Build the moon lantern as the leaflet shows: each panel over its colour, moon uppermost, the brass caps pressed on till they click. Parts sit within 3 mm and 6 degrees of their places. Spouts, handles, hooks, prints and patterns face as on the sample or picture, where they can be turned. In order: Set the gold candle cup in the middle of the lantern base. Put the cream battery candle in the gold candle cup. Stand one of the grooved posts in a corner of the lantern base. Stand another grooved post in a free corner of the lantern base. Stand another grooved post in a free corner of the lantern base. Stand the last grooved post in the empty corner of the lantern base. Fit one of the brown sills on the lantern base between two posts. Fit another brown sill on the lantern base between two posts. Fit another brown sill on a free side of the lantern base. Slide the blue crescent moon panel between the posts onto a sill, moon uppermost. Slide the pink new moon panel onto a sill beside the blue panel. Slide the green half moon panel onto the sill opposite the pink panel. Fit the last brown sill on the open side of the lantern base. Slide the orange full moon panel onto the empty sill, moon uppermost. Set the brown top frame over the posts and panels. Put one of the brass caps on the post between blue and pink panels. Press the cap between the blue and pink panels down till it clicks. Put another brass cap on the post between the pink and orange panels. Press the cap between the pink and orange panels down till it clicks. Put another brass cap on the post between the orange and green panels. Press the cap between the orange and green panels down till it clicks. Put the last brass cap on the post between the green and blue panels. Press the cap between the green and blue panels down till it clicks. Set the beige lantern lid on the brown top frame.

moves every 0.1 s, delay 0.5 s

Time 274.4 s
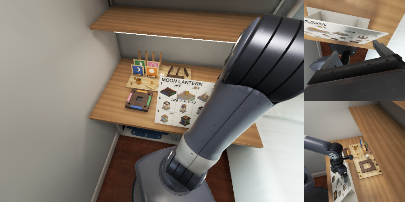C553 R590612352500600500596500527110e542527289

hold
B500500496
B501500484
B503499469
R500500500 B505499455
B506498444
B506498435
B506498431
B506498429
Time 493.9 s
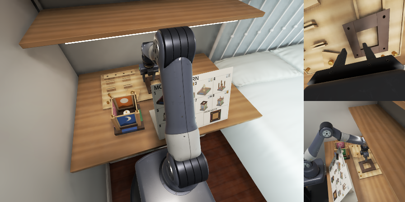C553 R498646404498600509596500527052e516546328

R499524500
R499521501
R500516501
R500507500
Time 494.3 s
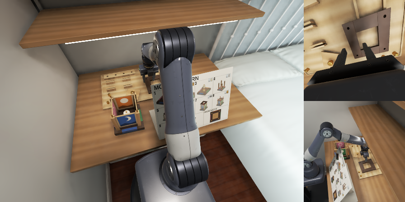C553 R498648404498600508596500527052e516546329

hold
hold
R501499499500500500460
R501499499500500500460
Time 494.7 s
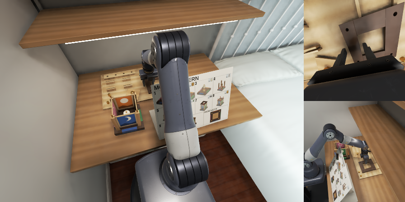C553 R497658405498600508596500528052e514550333

R501499500500500501460
R500499500500500501460
hold
hold
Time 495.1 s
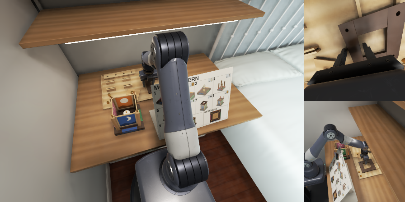C553 R497659405498600508596500528052e514551334

hold
hold
R501491499
R500481499
R499469498502499501500
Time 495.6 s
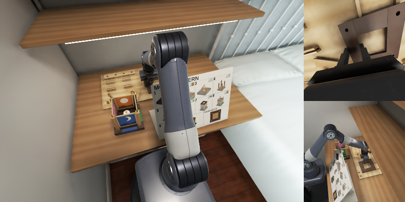C553 R497659405497600508596500527035e514551334

R496463494504499501500
R490459486507500502500
R484459478508500503500
R480459472508500504500
R478461471507499504500
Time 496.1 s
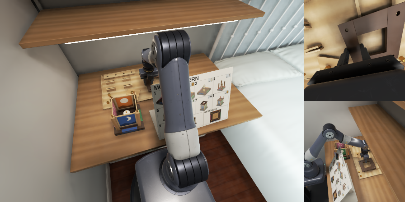C553 R497654405497600508596501528035e515550332

R477460471507499505500
R478461472506500505500
R477462469503501504500
R476466466500500503500
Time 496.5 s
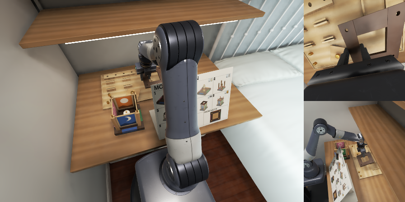C553 R493639399494598517596501528035e516539319

R476472462497500502500
R477478457494501500500
R478485453490501496500
R479490451487501493500
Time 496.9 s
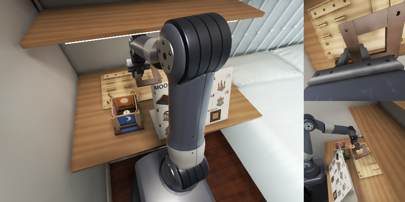C553 R481620385486595528596505529035e518530300

R481494453486501492500
R483496458487501492500
R488497468489501494500
R492497479493501496500
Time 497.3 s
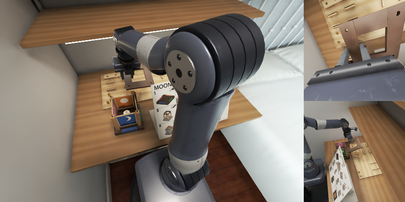C553 R471608368486596523596508527035e520526287

R497498490496501498500
hold
R501500500
hold
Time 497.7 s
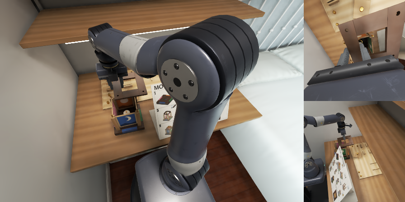C553 R462606349497600505597502525035e518526285

R501500499
R499504495499500500500
R496509490498500500500
R494513486497500500500
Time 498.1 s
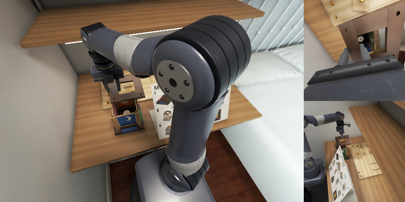C553 R461605345499600500597501523035e516526285

R493515484496500500500
R494513486496500500500
R496510490
R498508494499501501500
R499508497
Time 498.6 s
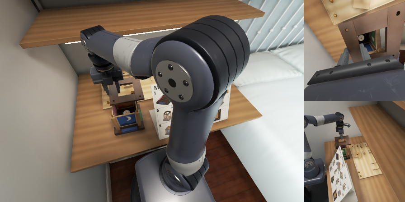C553 R460607343499600498597501523035e516526286

R501505499
hold
hold
hold
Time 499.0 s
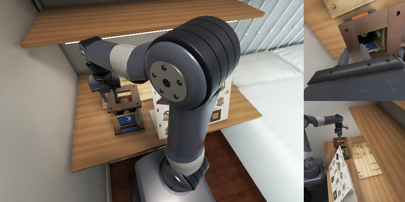C553 R457613337499600493597502523035e514527286

hold
hold
hold
hold
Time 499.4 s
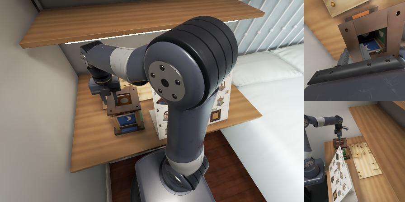C553 R456616337498600493597503522035e514527287

R501501501
R501503501
R501503500
R501502499
R499501498
R497500498
R498500498
hold
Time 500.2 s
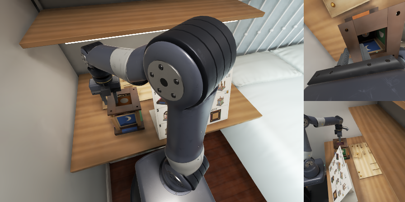C553 R456617337498600493597503522035e513527287

R501501500
R501502500
R502501500
R503500499
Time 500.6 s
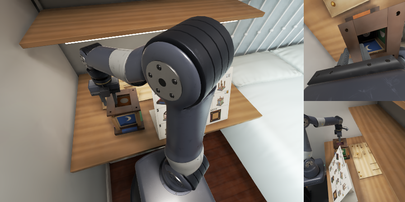C553 R455617336499600493597503522035e513527287

R503501499
R502502499
R501501499
R501500498
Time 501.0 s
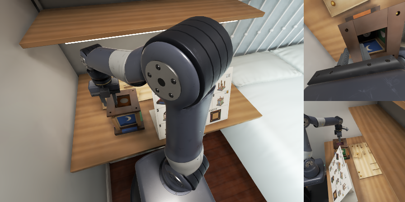C553 R455618336498600493597503522035e513527287

R501501498
R501503499
R500504500
R500503501
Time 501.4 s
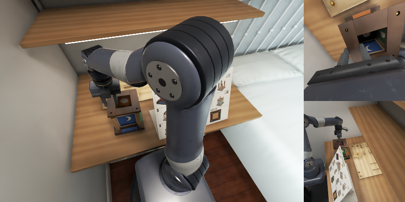C553 R456619336498600493597503523035e513527287

hold
hold
hold
R501500501502499499500
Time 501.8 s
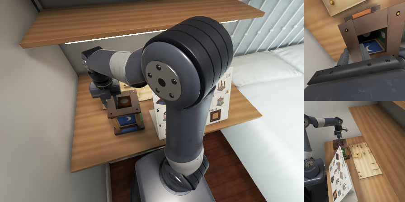C553 R456620335498600493597503523035e513527287

R501501502504499499500
R501502502505500499500
R501502501504500499500
R501503500
R501505500
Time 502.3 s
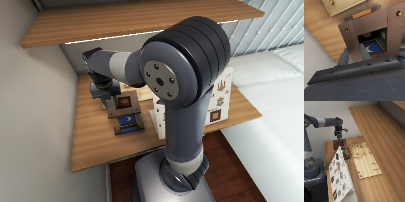C553 R456621336499600493597503523035e512527288

hold
hold
hold
R501500499500500500513
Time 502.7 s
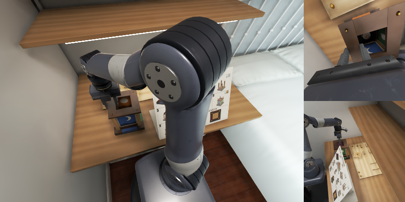C553 R456622336500600499597500523035e512527287

hold
hold
hold
hold
hold
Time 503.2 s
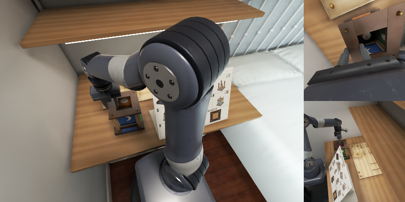C553 R456623336500600499597500523035e512527287

hold
hold
hold
hold
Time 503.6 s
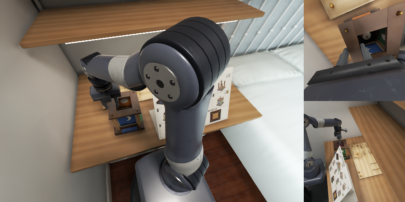C553 R456623336500600499597500523044e512527287

R501490500
R501480500
R502473501
R504471502500500500484
R510475507
R518482513500499500500
R528493520
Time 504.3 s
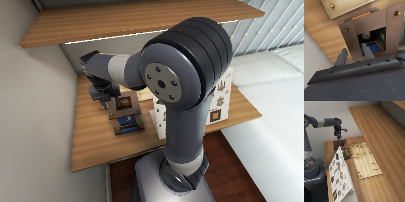C553 R456621336500600499597500523048e512527287

R536502527
R541509531
R542512531501499500500
R543514532
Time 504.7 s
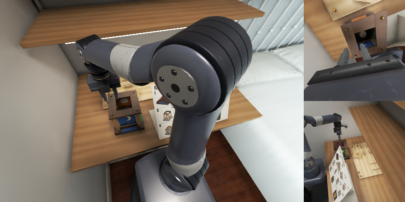C553 R459610338500600499597500523033e516526284

R542515531
R542516531
R543517531
R542519530501499499500
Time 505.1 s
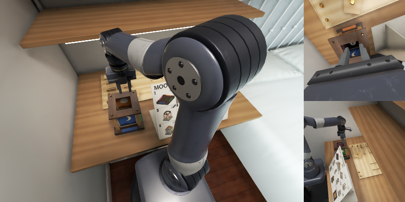C553 R474611350500600499597501524032e520526285

R541522529
R538525527
R536528526
R536532526
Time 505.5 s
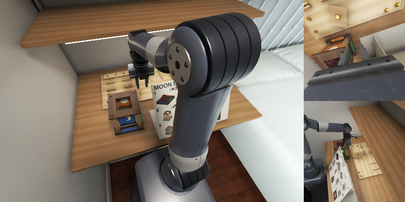C553 R493618363499600499597501525032e521526291

R534533525500499500500
R530531522
R527529519
R520521513501500499500
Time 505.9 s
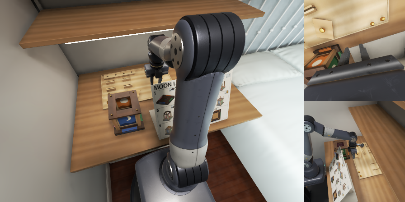C553 R510628376500600499597500526032e523529301

R514515509
R506507504
hold
hold
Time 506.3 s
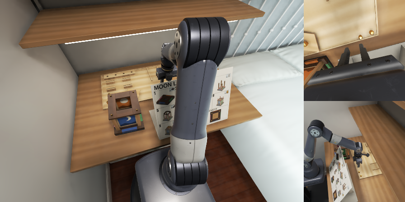C553 R523641385500600499596501527032e527536316

R500499499
hold
R500499499
hold
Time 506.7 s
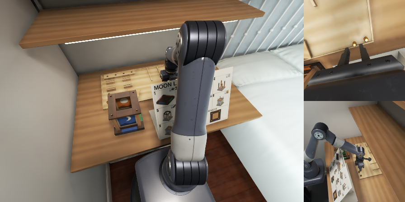C553 R529648389500600499596500527032e529539322

hold
R500506497
R501514496
R501521497501499500500
R501523498
R500520498
R500515498
R500507499
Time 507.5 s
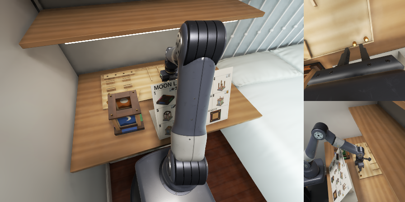C553 R529649389501600500596500527032e529540322

hold
R501500500500500501468
hold
hold
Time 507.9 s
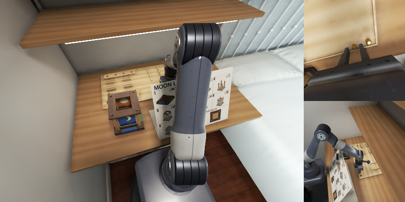C553 R529658388501600500596499527032e529543326

hold
hold
hold
hold
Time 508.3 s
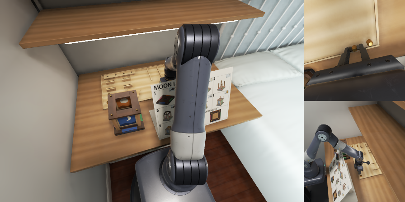C553 R529660388500600500596500528032e529543327

hold
R500492499
R499482499
R497470498
R493463496
R483461490
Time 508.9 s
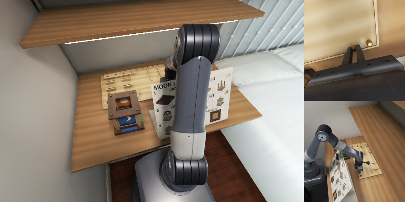C553 R530660388500600500596500528015e529543327

R473463484
R467466478
R465472476
R463474473
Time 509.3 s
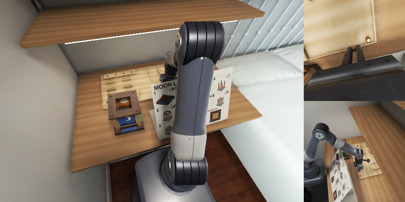C553 R528651387500600500596500527015e529540323

R464474472
R465474469
R466475468
R467478466
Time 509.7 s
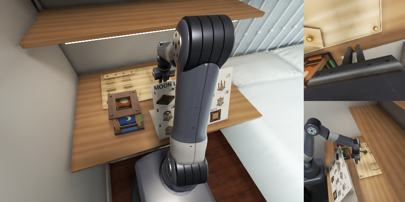C553 R516635380500600501596500527015e525533311

R467481465499500500500
R466484464
R466487463
R466490462
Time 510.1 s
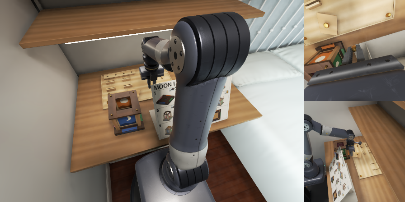C553 R500624368500600501596500527015e522528297

R465491462
R465493462
R466494462
R469495464
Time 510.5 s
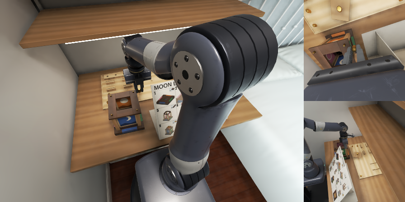C553 R487617355501600501596499527015e522525286

R473496468
R481497476
R488498484
R494499492
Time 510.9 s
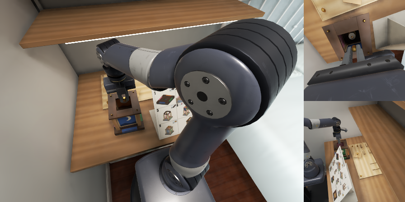C553 R470613336501600501596499527015e523525279

R499499498
hold
hold
R501500500
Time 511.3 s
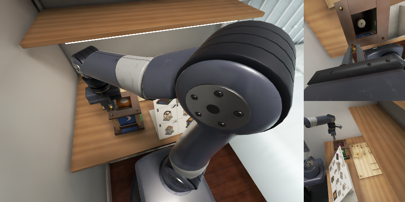C553 R460611324501600501596499527015e523524277

hold
hold
R501500501
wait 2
R501500500
hold
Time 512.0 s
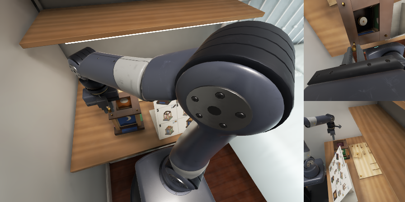C553 R458611322500600500596500527015e523524276

R501503500
R501508500
R500511499
R500511499501500501500
R500510499
R501508500
R501506500
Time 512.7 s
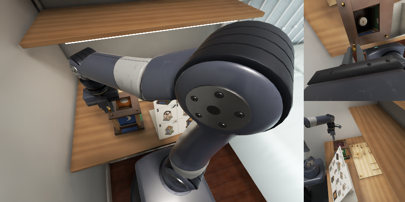C553 R459612323500600500596500527015e523524277

R501505500
R501504500
hold
hold
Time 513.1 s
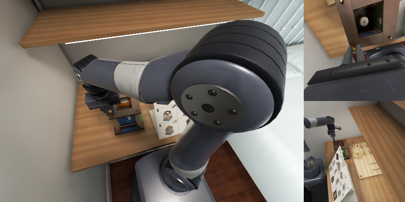C553 R458617322500600501596500527015e521525277

hold
hold
R500500500500500500510
R500501500500500500508
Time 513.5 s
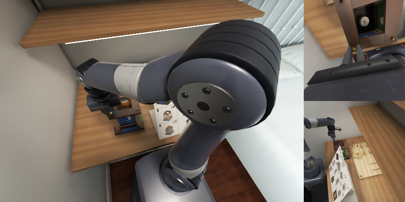C553 R458619322500600501596500527015e521525278

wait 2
R501496500
R501491500
R501490501
R501492501
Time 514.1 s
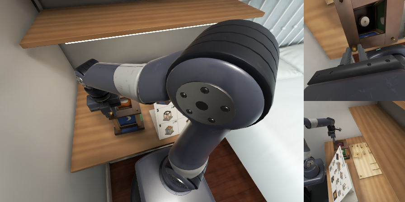C553 R458620322500600501596500527023e520525278

R500495501
hold
hold
R501500500500500500477
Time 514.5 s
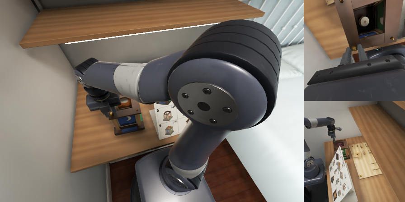C553 R458618322500600501596500527023e521525278

hold
hold
R501499500
hold
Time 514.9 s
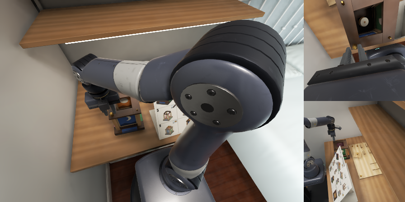C553 R458616323500600501596500527023e521525277

hold
hold
hold
R501500500
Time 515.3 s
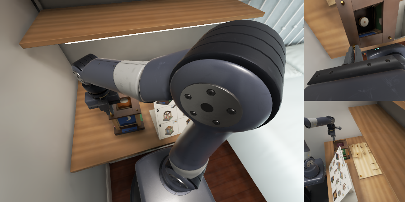C553 R458616323500600501596500527007e521525277

R501502500
R501504500
R501507500
R501511500
R501514500
R501517500
R502517499
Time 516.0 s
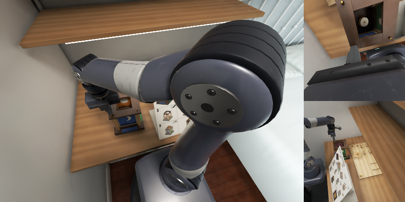C553 R458616323500600501596500527000e521525277

R502517499
hold
hold
R502513499
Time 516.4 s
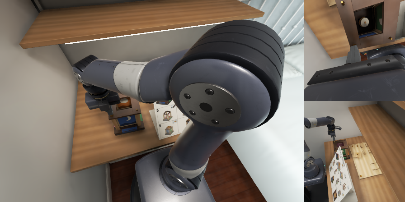C552 R458617323499600502596501527000e521525278

R502509499
R501505500
R501501500
R501493500
R501484500500500500527
R498479503
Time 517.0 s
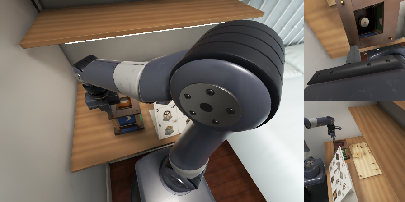C552 R458617323499600502596501527000e521525278

R493480508500500501500
R486490515
R481502522
R476514528
